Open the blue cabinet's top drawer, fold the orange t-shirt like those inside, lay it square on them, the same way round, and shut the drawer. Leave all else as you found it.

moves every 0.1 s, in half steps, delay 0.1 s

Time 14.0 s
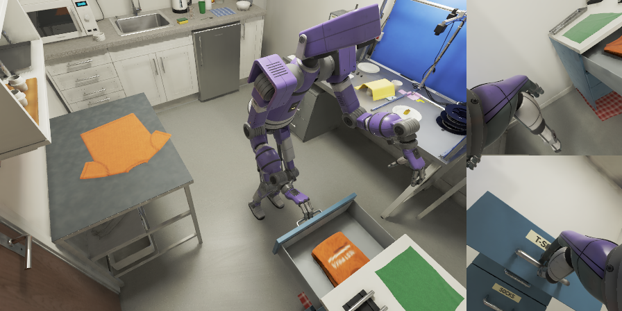C549 R586753376538562432531422446005t516536624i522556626m505557625r487557622e528714482 L689715405500600500449500586096t515512623i521394624m504394625r487393622e661701490

hold
R493500509
R487500520
R482500531e480490525
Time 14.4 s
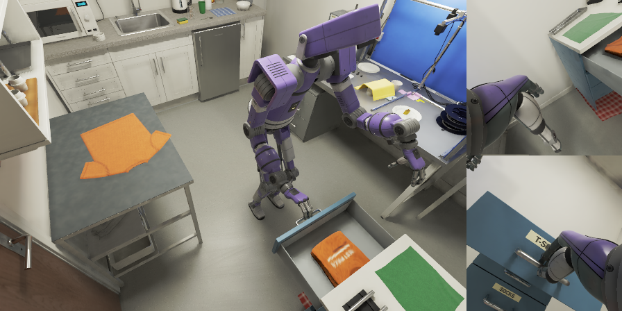C549 R585753378539562432531422446005t516536624i522556626m505557625r487557622e528714483 L689715405500600500449500586096t515512623i521394624m504394625r487393622e661701490

R479500534e474488528
R477500535e478488531
R478500537e482486531
R477500535
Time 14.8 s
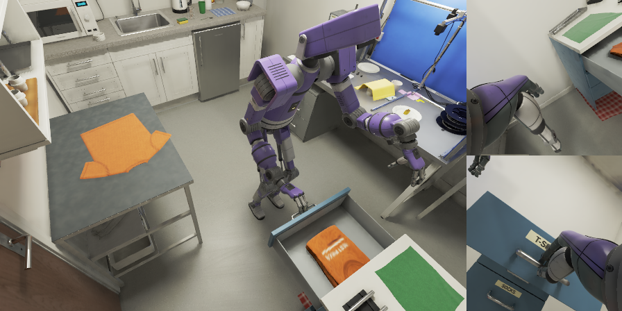C549 R581753385539562432531422446005t516536624i522556626m505556625r487557622e523712488 L689715405500600500449500586096t515512623i521394624m504394625r487393622e661701490

R479500532
R482500529
R484498524
R491498515
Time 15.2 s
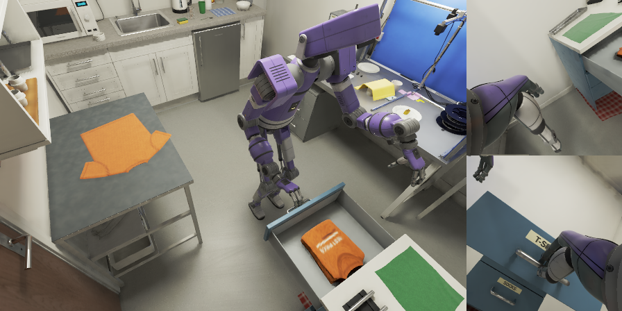C549 R578753392538562432531422446005t516536624i522556626m505556625r487557622e520709494 L689715405500600500449500586096t515512623i521394624m504394625r487393622e661701490

hold
hold
hold
R494500507
R489500515
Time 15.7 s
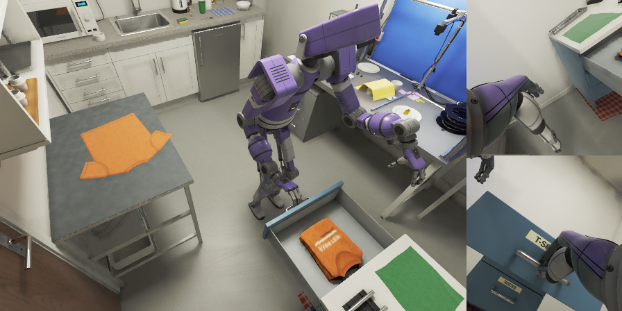C549 R577753393538562432531422446005t516536624i522556626m505556625r487556622e520708496 L689715405500600500449500586096t515512623i521394624m504394625r487393622e661701490

R486500523e484488515
R484500524e481488516
R484500524r501491496e485488517
R486500523e490488517
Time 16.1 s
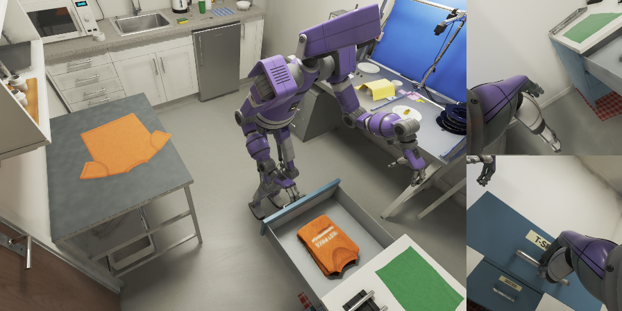C549 R574753398539562432531422446005t516536624i522556626m505556625r487556622e517706499 L689715405500600500449500586096t515512623i521394624m504394625r487393622e661701490

R489498515e494492511
Re498496505
hold
hold
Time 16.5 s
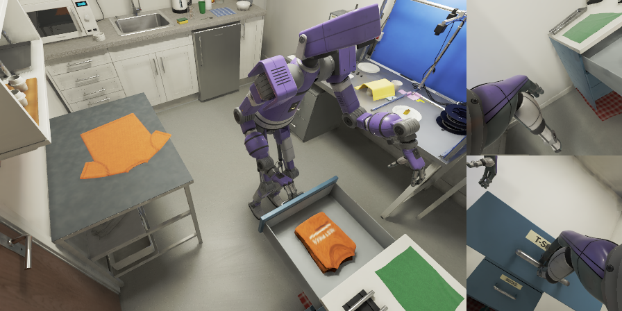C549 R573753401538562432531422446005t516535624i522555626m505556625r487556622e516704501 L689715405500600500449500586096t515512623i521394624m504394625r487393622e661701490

Rt503528488i498482492m500492497r501494497
Rt501510497i499494498m500497499r500498499
Rt500499500i499501500m500501500r500501500
R499500498i499501500r500501500
Rt500499500i500502500m500502500r500502500
Rt500499500i500502500m500502500r500502500
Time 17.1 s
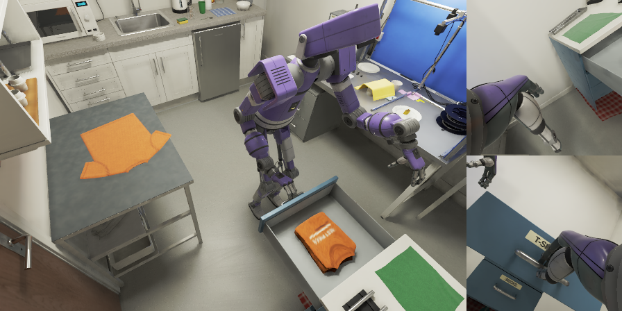C549 R572753401538562432531422446010t516533624i522557626m505558626r487557622e516704501 L689715405500600500449500586096t515512623i521394624m504394625r487393622e661701490

Rt499495500i500507500m500506500r500507500
Rt499489500i499511500m500511500r500510500
Rt499486500i499515500m500515500r500513500
Ri499512500m499512500r500511500
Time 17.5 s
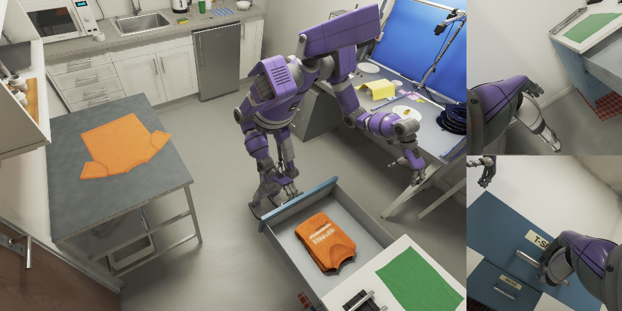C549 R572753400538562432530422446026t515525624i522566626m505566626r487566622e516704501 L689715405500600500449500586096t515512623i521394624m504394625r487393622e661701490

Rr500508500
hold
hold
hold
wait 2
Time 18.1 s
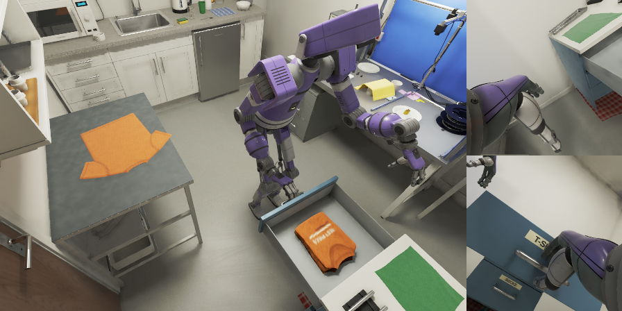C549 R572753400539562432530422446044t515517624i521576626m504576626r487576622e516704501 L689715405500600500449500586096t515512623i521394624m504394625r487393622e661701490

hold
R498496505
R495492509
R491488515
R489482520
R485476528
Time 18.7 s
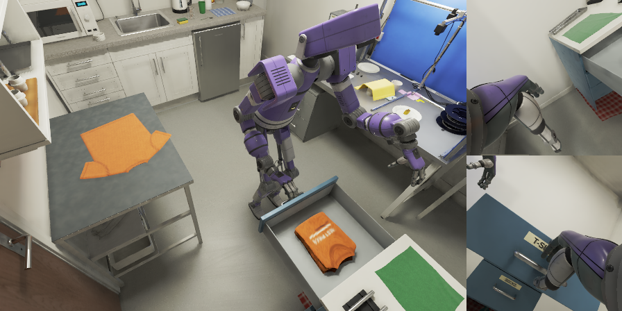C549 R571751402539562432530422446044t515517624i521576626m504576626r487576622e515703503 L689715405500600500449500586096t515512623i521394624m504394625r487393622e661701490

R482466531
R481446518
R482426499
R484414483
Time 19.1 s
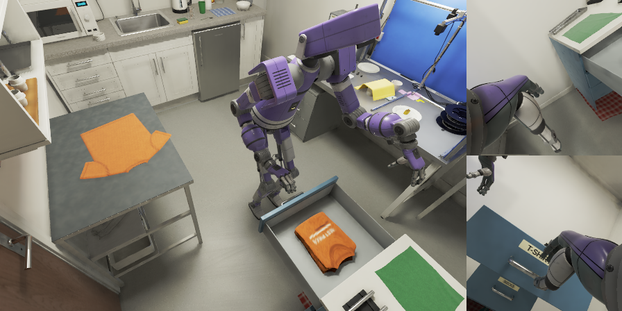C549 R568743407538562432530422446044t515517624i521576626m504576626r487576622e510697509 L689715405500600500449500586096t515512623i521394624m504394625r487393622e661701490

R488414470
R494420459503500501500
R499428449505500502500
R504444434511502506500
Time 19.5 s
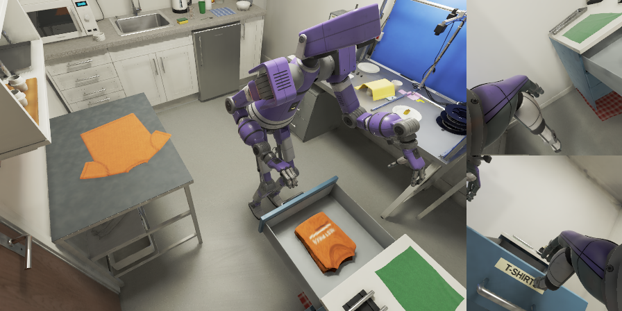C549 R565725402538563433531423445044t515517624i521576626m504576626r487576622e504694509 L689715405500600500449500586096t515512623i521394624m504394625r487393622e661701490

R511458425518502512500
R513472426525500514500
R514480434528500515500
R515482440530500516500
